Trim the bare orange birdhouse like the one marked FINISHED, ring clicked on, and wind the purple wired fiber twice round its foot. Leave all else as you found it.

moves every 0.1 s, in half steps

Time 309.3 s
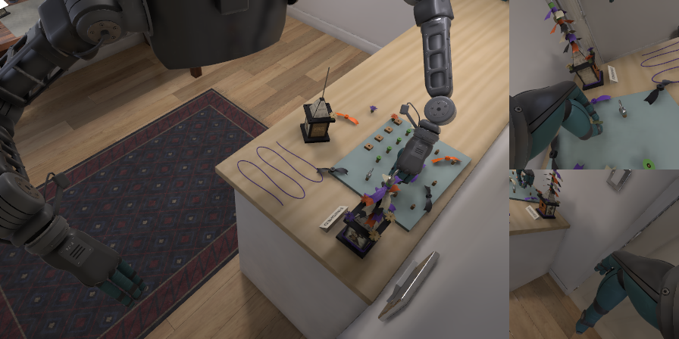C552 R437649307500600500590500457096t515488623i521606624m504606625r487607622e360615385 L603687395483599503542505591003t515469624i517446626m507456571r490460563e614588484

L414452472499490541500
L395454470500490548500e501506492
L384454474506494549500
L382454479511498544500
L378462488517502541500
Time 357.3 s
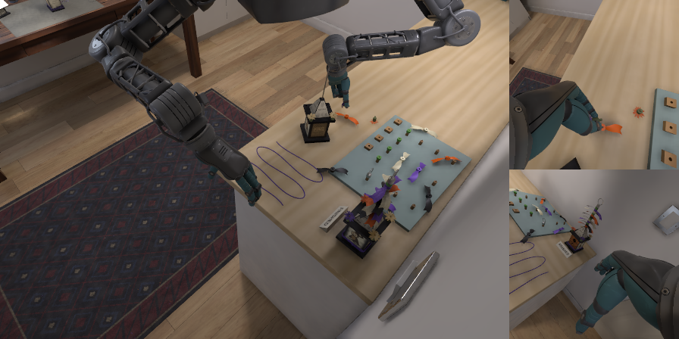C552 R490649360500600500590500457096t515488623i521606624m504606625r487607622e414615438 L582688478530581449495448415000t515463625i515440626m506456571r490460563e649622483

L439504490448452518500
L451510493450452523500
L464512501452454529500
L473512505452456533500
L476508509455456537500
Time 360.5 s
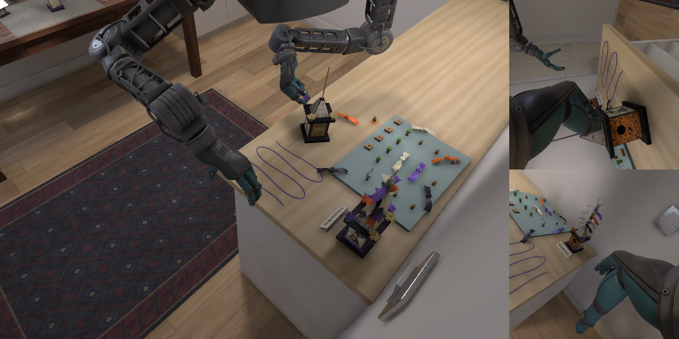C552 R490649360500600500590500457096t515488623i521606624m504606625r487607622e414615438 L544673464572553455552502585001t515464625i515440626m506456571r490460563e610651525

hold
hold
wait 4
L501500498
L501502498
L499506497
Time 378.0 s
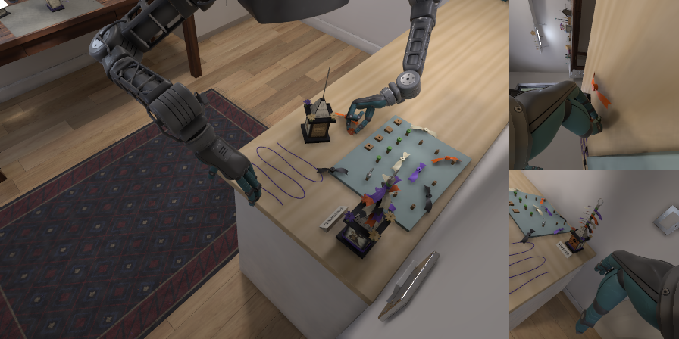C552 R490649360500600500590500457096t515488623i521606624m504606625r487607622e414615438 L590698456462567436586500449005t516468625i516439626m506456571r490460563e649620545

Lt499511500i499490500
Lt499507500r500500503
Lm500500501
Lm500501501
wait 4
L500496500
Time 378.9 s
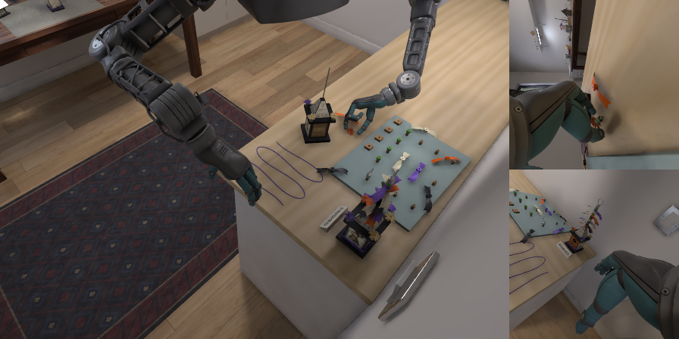C552 R490649360500600500590500457096t515488623i521606624m504606625r487607622e414615438 L590698456462567436586500449020t515478625i515429626m506457574r490460566e649620545

L500488500e511490496
L500480500503500499500
L500474496510502493500
L497472492518504489500
L493474486532504482500
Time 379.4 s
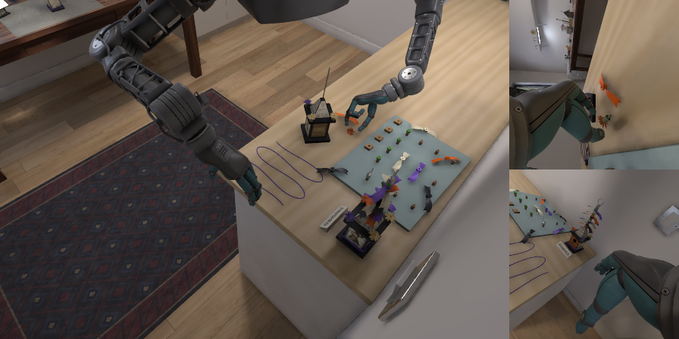C552 R490649360500600500590500457096t515488623i521606624m504606625r487607622e414615438 L590693456465573441585500448020t515478625i515429626m506457574r490460566e653617543

L492478483547504475500
L493480481553504469500
L493482481557502467500
L492486483556500464500
L491490485551498464500
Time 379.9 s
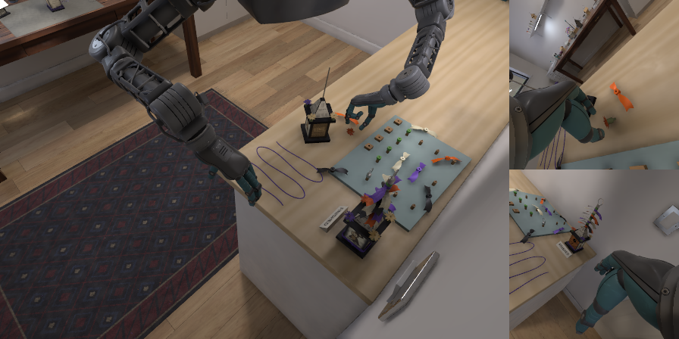C552 R490649360500600500590500457096t515488623i521606624m504606625r487607622e414615438 L589689453487598483585502447020t515478625i515429626m506457574r490460566e652627522

L492496488542498471500
L494500493532498477500
L496504498519500487500
L498506499510500493500
hold
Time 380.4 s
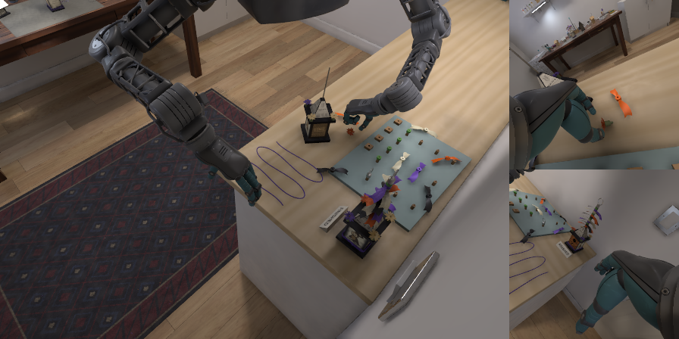C552 R490649360500600500590500457096t515488623i521606624m504606625r487607622e414615438 L588690452505600508585500448020t515478625i515429626m506457574r490460566e647633508

hold
hold
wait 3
L500506504500502500500
L501514507500506500500
L503524512499510502500
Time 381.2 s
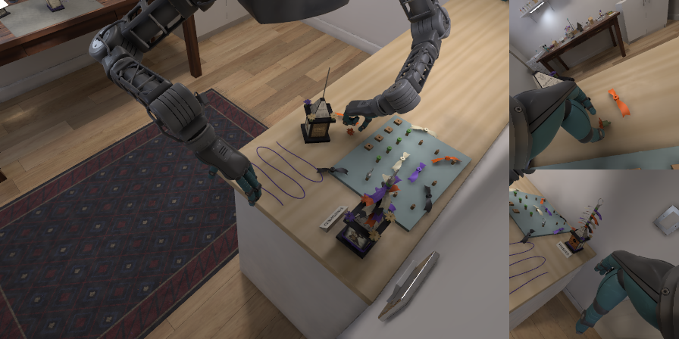C552 R490649360500600500590500457096t515488623i521606624m504606625r487607622e414615438 L588692453505600508584500446020t515478625i515429626m506457574r490460566e646633508

L505532513499512502500
L505534513499510502500
L501528507500506500500
L500518504
L500512500
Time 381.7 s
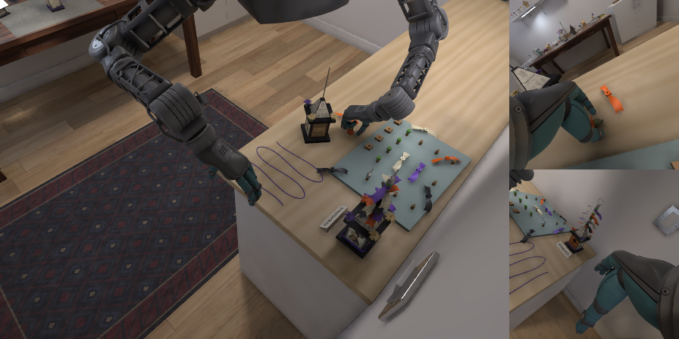C552 R490649360500600500590500457096t515488623i521606624m504606625r487607622e414615438 L589699455505600507581500441020t515478625i515429626m506457574r490460566e645634509

hold
hold
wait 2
L500500500497500501500
hold
L502502501
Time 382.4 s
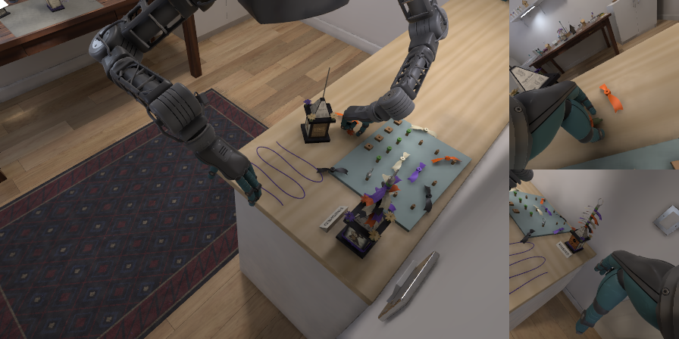C552 R490649360500600500590500457096t515488623i521606624m504606625r487607622e414615438 L589699455505600506581500441020t515478625i515429626m506457574r490460566e645634509

L502500501500502500500
L500500500
hold
hold
Lt500493500i500506500
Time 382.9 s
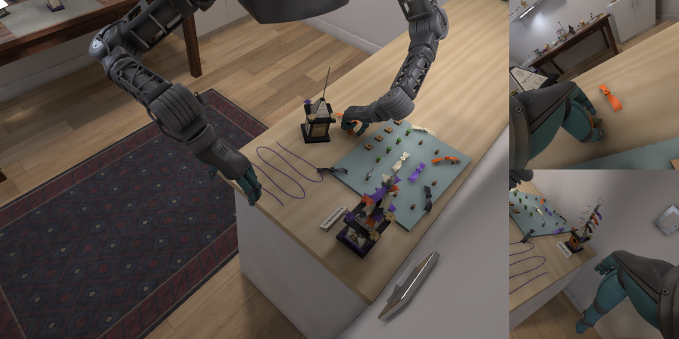C552 R490649360500600500590500457096t515488623i521606624m504606625r487607622e414615438 L589699455505600506580500440019t515477625i515429626m506457574r490460566e645634509

hold
Li500506500
Lt500494500i501506500
Lt500495500i501506500
Lt500494500i501506500
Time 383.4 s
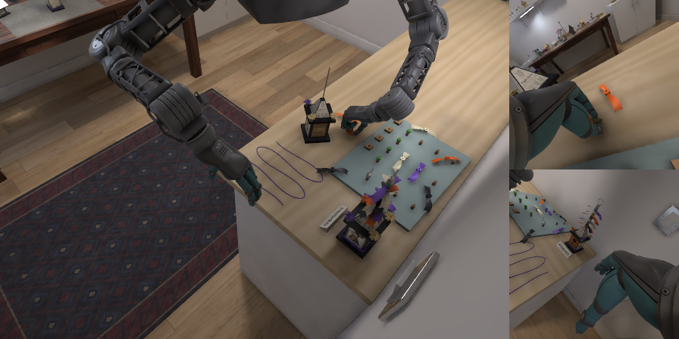C552 R490649360500600500590500457096t515488623i521606624m504606625r487607622e414615438 L589699455505600506580500440005t515468625i516439626m506457574r490460566e645634509

Lt500494500i500506500
Lt500494500i500506500
Lt500497499i500502499
Lt500495498i501504498m500500499r500500499
Lm500500498r500500498
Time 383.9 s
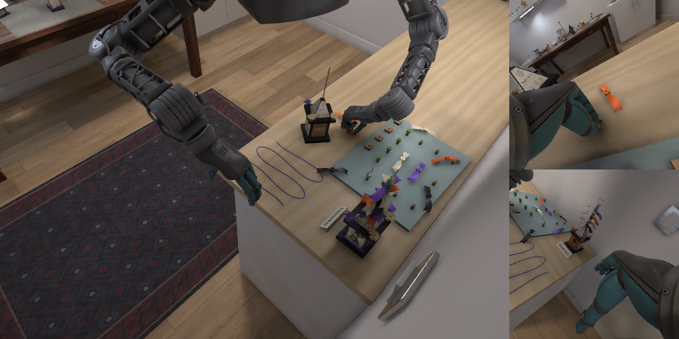C552 R490649360500600500590500457096t515488623i521606624m504606625r487607622e414615438 L589699455505600506580500440001t515465625i516441626m506457573r490460565e645634509

hold
Lt500496499m500500498r500500498
hold
hold
L500496500
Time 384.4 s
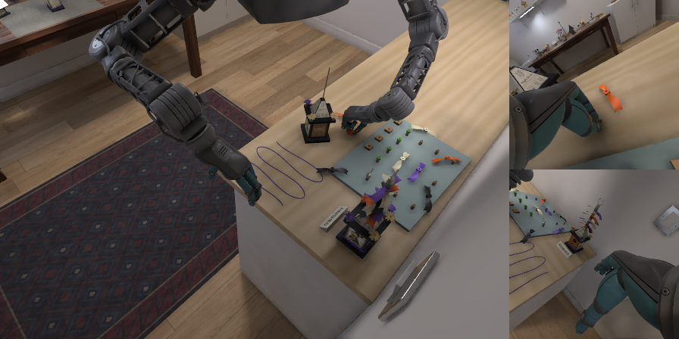C552 R490649360500600500590500457096t515488623i521606624m504606625r487607622e414615438 L589699455505600506580500440001t515465625i516441625m506457571r490460563e645634509

L500490500
L500478500499500502500
L497466503495500506500
L489454506487500518500
L479446512480502530500
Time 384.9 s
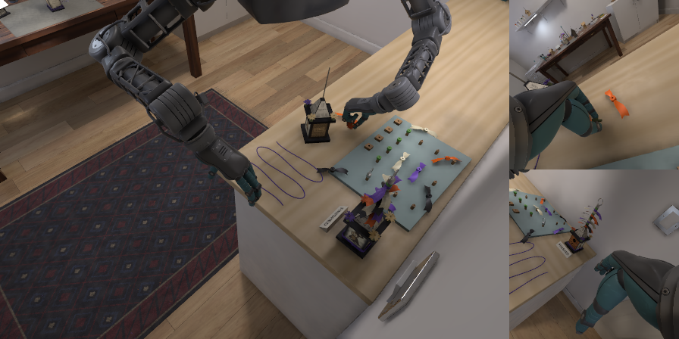C552 R490649360500600500590500457096t515488623i521606624m504606625r487607622e414615438 L587691456495600500580503440001t515465625i516441625m506457571r490460563e648632512

L470440517468506541500
L463440523461506548500
L462442526455508550500
L461446528453508551500
L456456528450508547500
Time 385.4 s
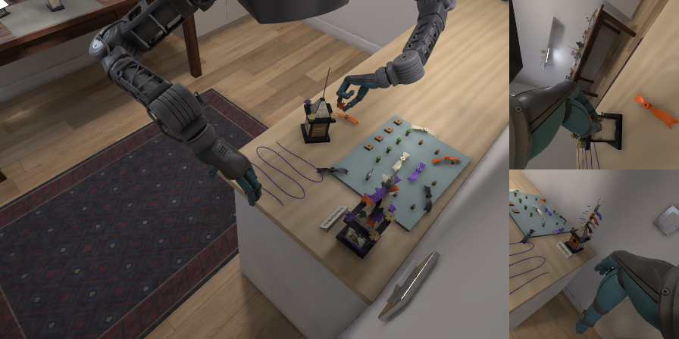C552 R491649360500600500590500457096t515488623i521606624m504606625r487607622e414615438 L575674461454582465572511431001t515465625i516441625m506457571r490460563e654621532

L453468527450506543500
L454482523458504534500
L463494518470502523500
L477502512483502514500
L489506506492502507500
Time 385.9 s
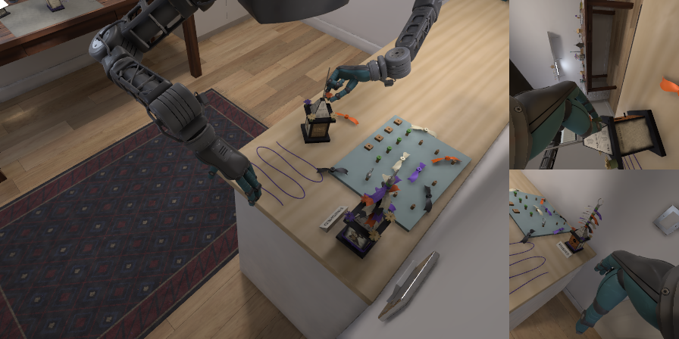C552 R490649360500600500590500457096t515488623i521606624m504606625r487607622e414615438 L565670465437556447567506426001t515465625i516441625m506457571r490460563e653616543

hold
hold
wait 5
L501502498
L502506496499500502500
L504510495
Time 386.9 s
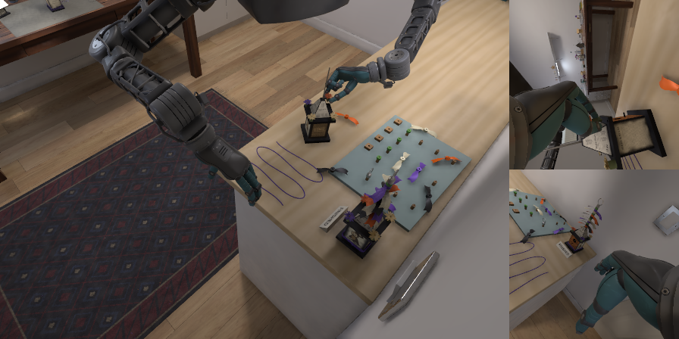C552 R490649360500600500590500457096t515488623i521606624m504606625r487607622e414615438 L565671465436555447567506426001t515465625i516441625m506457571r490460563e653617543

L503512497499500502500
L503510497499500502500
L501506498
L500502500
hold
hold
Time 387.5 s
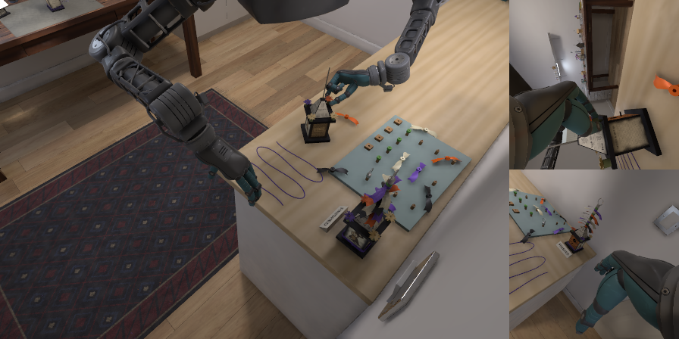C552 R490649360500600500590500457096t515488623i521606624m504606625r487607622e414615438 L566673464435554446567507426001t515465625i516441625m506457571r490460563e652618543

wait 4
Lt502496499m500500499r500499499
L500502500
L500504500
L500504500
L500504500
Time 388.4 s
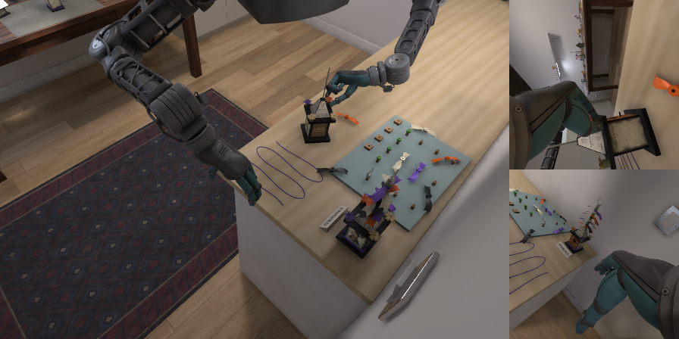C552 R490649360500600500590500457096t515488623i521606624m504606625r487607622e414615438 L566674464435554446567506426001t516465625i516442625m506457570r490459562e652619543

L500504500
hold
L500502500
hold
hold
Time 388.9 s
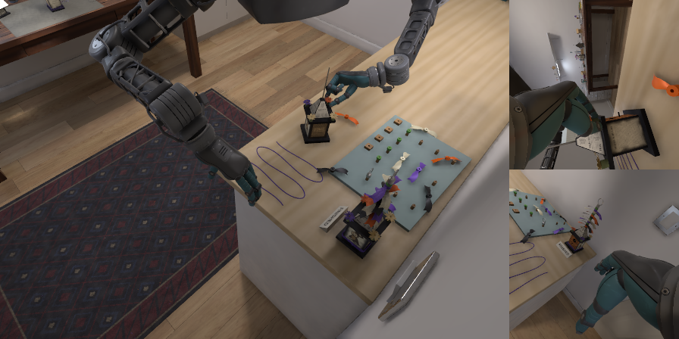C552 R490649360500600500590500457096t515488623i521606624m504606625r487607622e414615438 L566675464435554446567507426001t515465625i516441625m506457570r490459562e651619543

hold
hold
hold
Lt501497499
Li500501500
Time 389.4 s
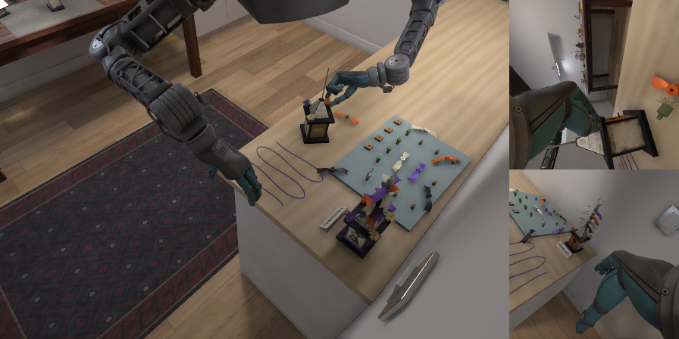C552 R490649360500600500590500457096t515488623i521606624m504606625r487607622e414615438 L566675464436554446567506426000t516463624i516444625m506457570r490459562e651619543

hold
hold
hold
hold
hold
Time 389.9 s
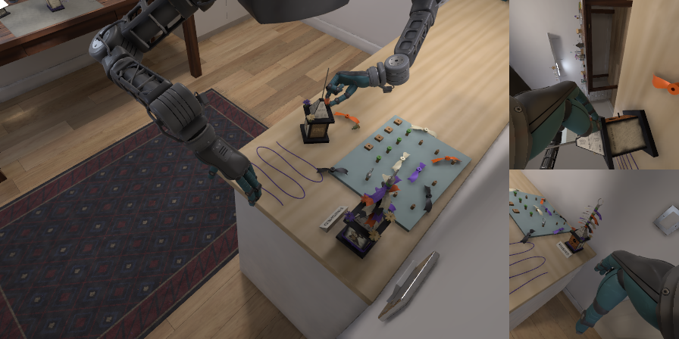C552 R490649360500600500590500457096t515488623i521606624m504606625r487607622e414615438 L566675464436554446567506426000t516463624i516443625m506457570r490459562e651619543

hold
hold
Lt500499500
Lt500499500i500501500
Lt500502500i500498500
Lt500504500i499496500
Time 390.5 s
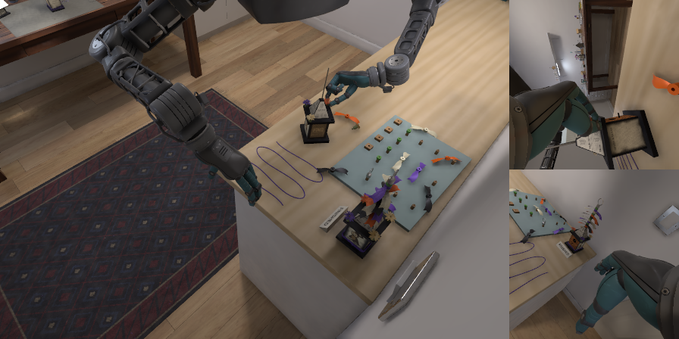C552 R490649360500600500590500457096t515488623i521606624m504606625r487607622e414615438 L566675464435554446567507426000t515464624i516443625m506457570r490459562e651619543

Lt500510500i499490500m500500501r500500501
Lt500513500i499488500m500500502r500501502
Lt500509500r500501503
Lm500500502
Lm500500502r500500502
hold
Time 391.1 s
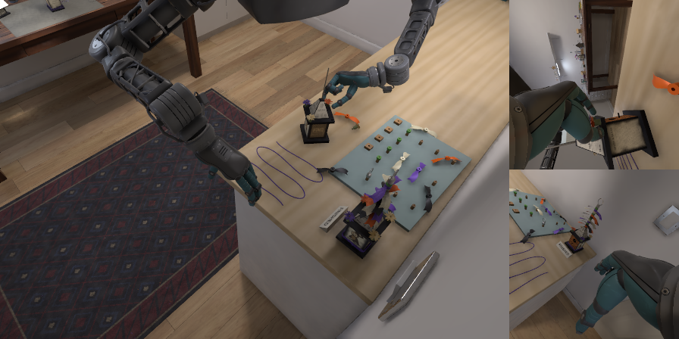C552 R490649360500600500590500457096t515488623i521606624m504606625r487607622e414615438 L566675464435554446567507426017t515476624i515430625m507457573r490460566e651619543

L502500501
L503498503
L507496508
L515492511
L521486516
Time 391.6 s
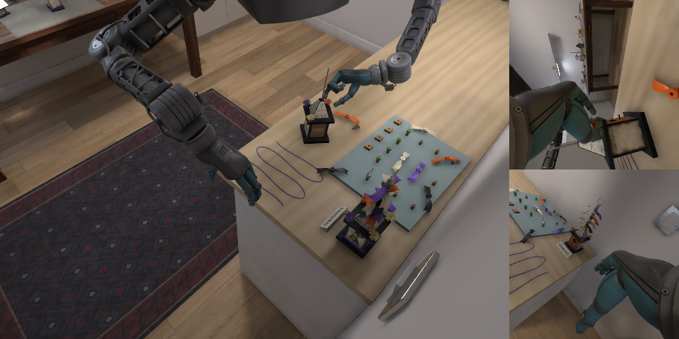C552 R490649360500600500590500457096t515488623i521606624m504606625r487607622e414615438 L568673466436554446567506426017t515476624i515430625m507457574r490460566e653617544

L527476523
L529474524
L523480517
L513488510
hold
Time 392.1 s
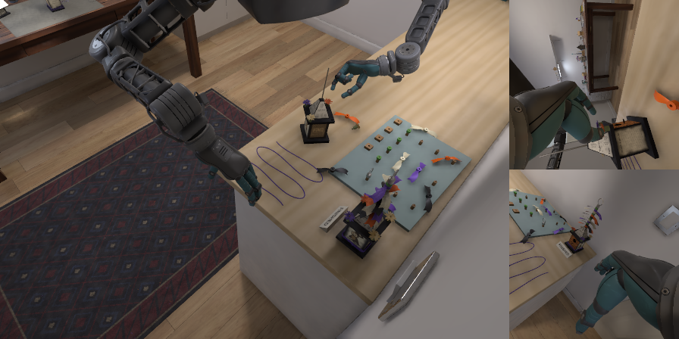C552 R490649360500600500590500457096t515488623i521606624m504606625r487607622e414615438 L574668470436554446567506426017t515476624i515430625m507457574r490460566e658606547

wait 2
Lt500501500i500499500m500500501
Lt500508501i501491502m499499510
Lt499520502i502481502m498490531
Lt500530500i505471500m497462547
Lt500529498i507474498m499442540
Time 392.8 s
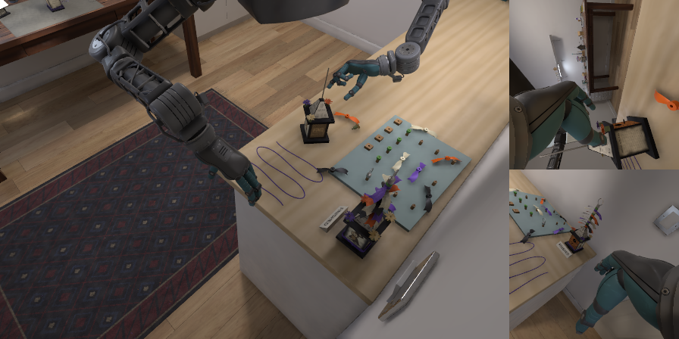C552 R490649360500600500590500457096t515488623i521606624m504606625r487607622e414615438 L573668470435554446567506426049t515494626i517411627m505448605r490460566e658606547

Li506483497m501453521
Lm503472503
Lm502487499
hold
Lm500496500
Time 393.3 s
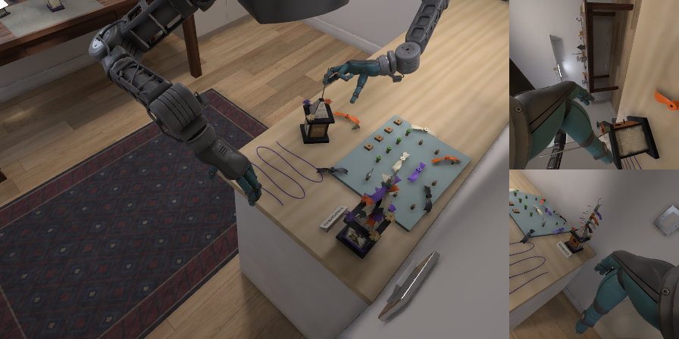C552 R490649360500600500590500457096t515488623i521606624m504606625r487607622e414615438 L573668470435554446567506426096t515512623i523394624m506395625r490460566e658606547

hold
hold
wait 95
L504500500507496499500t500483501i500511501m500513500
L508502497514490498500
L516504494525480494500t500484501i500513500m500512500
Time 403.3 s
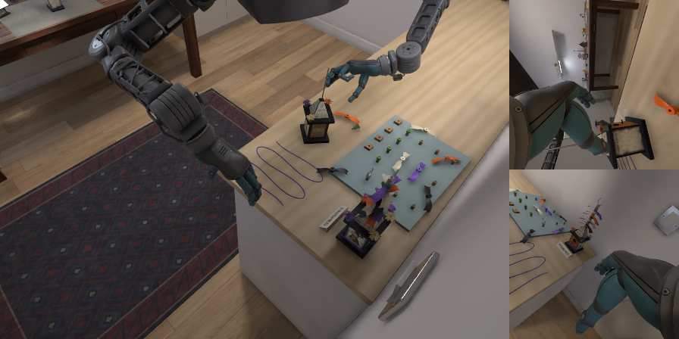C552 R490649360500600500590500457096t515488623i521606624m504606625r487607622e414615438 L575669470439559447571511430077t515497624i523405625m506405625r490460566e658605547

L523506493536470488500t500486500i501511500m500512500
L531506494548462487500t500485500i500512500m500512500
L535506496553458489500t500486500i500513500m500512500
L536506499556456493500t500489500i500512500m500512500
L534506502556454493500t500491500i500512500m500512500
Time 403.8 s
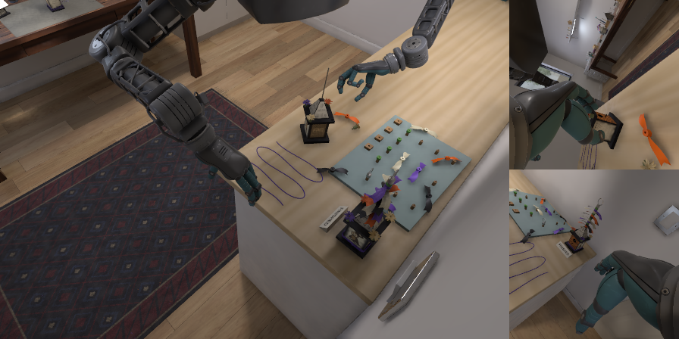C552 R490649360500600500590500457096t515488623i521606624m504606625r487607622e414615438 L584672470463585463591527470041t515479624i524423625m506423625r490460566e662597546

L530510502555452494500i500511500m500512500
L522514499553450495500t500496499i500503499m500503499r500500499
L515520500550446496500t500499500i500504500m500504500r499500500
L508524501548444496500t501494499i500504499m500503499r500500499
L504528502546442497500t501485496i499509498m500509498r500500497
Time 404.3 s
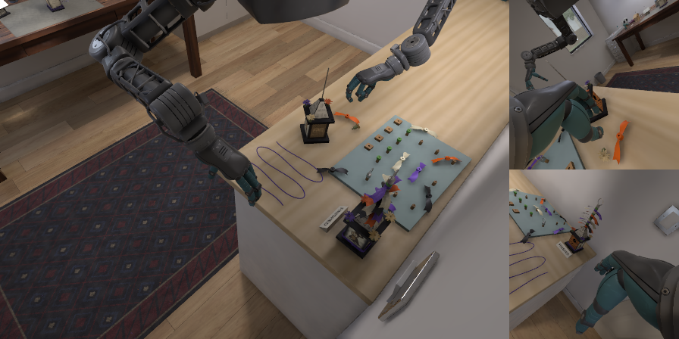C552 R491649360500600500590500457096t515488623i521606624m504606625r487607622e414615438 L590677471477597492593524529024t515472624i524433625m506432625r490460565e664593545

L502534501544442496500t500497500i500501500m500502500r501500500
L502540501540440494500t499505501m500498501r500500501
L503542497536440494500m500496502
L503540497530450496500
L504536495523462497500
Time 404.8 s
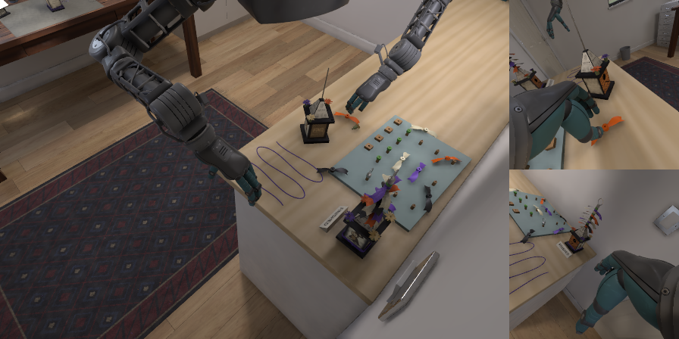C552 R490649360500600500590500457096t515488623i521606624m504606625r487607622e414615438 L590687471479597513567504574026t515474624i523433625m506432625r490460566e661598547

L502526496512476497500
L501516498505488498500
hold
hold
L500500500500500500500
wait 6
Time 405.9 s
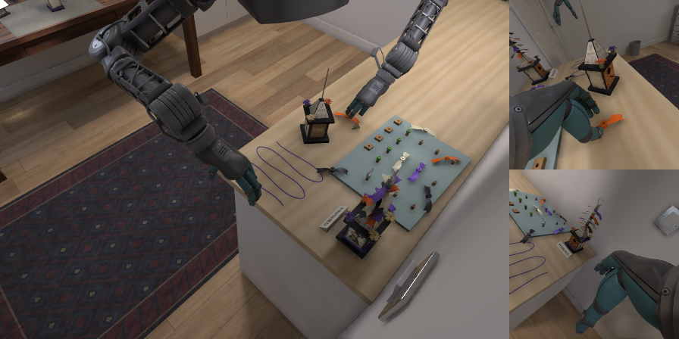C552 R490649360500600500590500457096t515488623i521606624m504606625r487607622e414615438 L590690471479597515560501580026t515474624i524433625m506432626r490460566e659602548

L497506503503498497500
L494514504506496496500
L489524506509494495500
L489530506510494493500
L491526505507496494500
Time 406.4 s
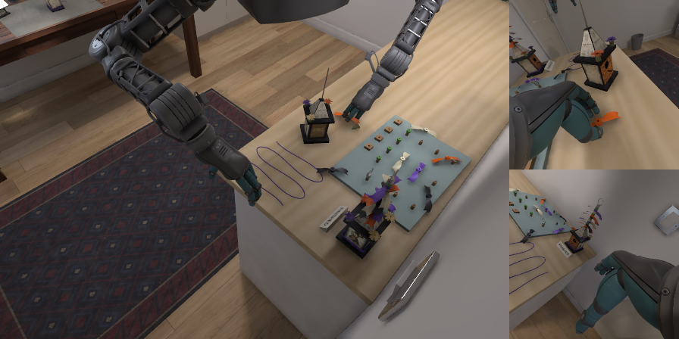C552 R490649360500600500590500457096t515488623i521606624m504606625r487607622e414615438 L588695472482596521557493582026t515474624i524433625m506432626r490460566e656607549

L497516503503498497500
hold
L500502500
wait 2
Lt500496500i500504500m500506499
hold
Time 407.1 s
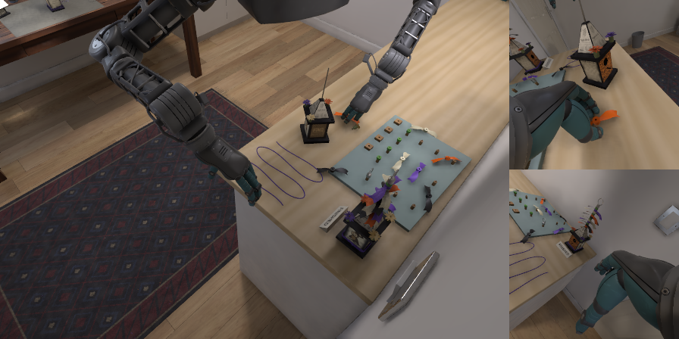C552 R490649360500600500590500457096t515488623i521606624m504606625r487607622e414615438 L588697473482596521556492582025t515474624i524433625m506433625r490460566e655610549

Lt500496500i500504500m500505500
Lt500496500i500504500m500504500
Li500504500m500504500
Lt500497500i500504500m500505500
Lt500497500i500504500m500504500
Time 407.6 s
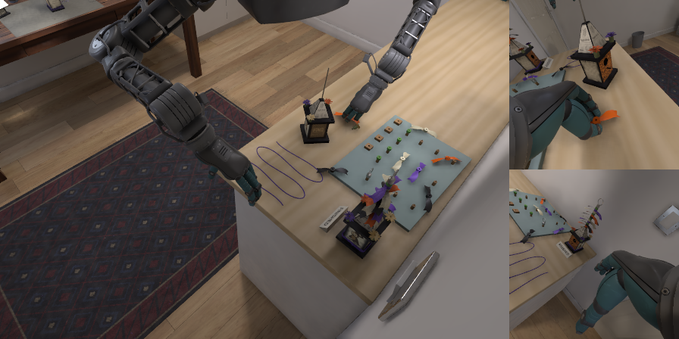C552 R490649360500600500590500457096t515488623i521606624m504606625r487607622e414615438 L588697473482596521556492582012t515468624i524440625m506441625r490460566e655610549

Lt500496500i500504500m500504500
Lt500501500i500505500m500505500
Lt500498500i500501500m500501500
Lt501496499m500500499r500500499
Lt501493499i500501499m500501499r500500498
